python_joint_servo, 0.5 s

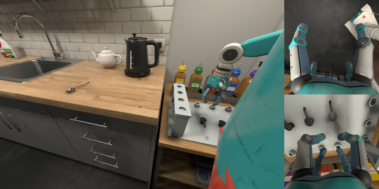R joints -44 73 12 110 71 -65 30, 168 -588 122, 0 0 -100, 89 -46 0, 42, tips 0 -28 124, 27 0 123, 0 27 123, -27 0 123. L joints 66 59 -59 89 -96 92 -48, 507 315 291, 0 0 -100, 0 -100 0, 126, tips 0 73 123, 73 0 123, 0 -73 123, -73 0 123. Torso joints 559. Base. Head -47 33. Camera 136 -65 414, 57 -61 -54, -73 -68 0
right.servo_j([-0.772, 1.282, 0.214, 1.915, 1.241, -1.133, 0.532])
right.gripper.move(0.042)
right.move_thumb(0.000, -0.028, 0.124)
right.move_index(0.027, 0.000, 0.123)
right.move_middle(0.000, 0.027, 0.123)
right.move_ring(-0.027, 0.000, 0.123)
left.servo_j([1.150, 1.030, -1.035, 1.553, -1.668, 1.599, -0.839])
left.gripper.move(0.126)
left.move_thumb(0.000, 0.073, 0.123)
left.move_index(0.073, 0.000, 0.123)
left.move_middle(0.000, -0.073, 0.123)
left.move_ring(-0.073, 0.000, 0.123)
torso.move(0.559)
base.move(0.000, 0.000, 0.000)
head.move(-0.821, 0.575)

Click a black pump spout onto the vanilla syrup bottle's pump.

right.servo_j([-0.624, 1.180, -0.077, 1.928, 1.015, -1.069, 0.478])
right.move_thumb(0.000, -0.027, 0.123)
right.move_index(0.028, 0.000, 0.123)
right.move_middle(0.000, 0.028, 0.123)
right.move_ring(-0.028, 0.000, 0.123)
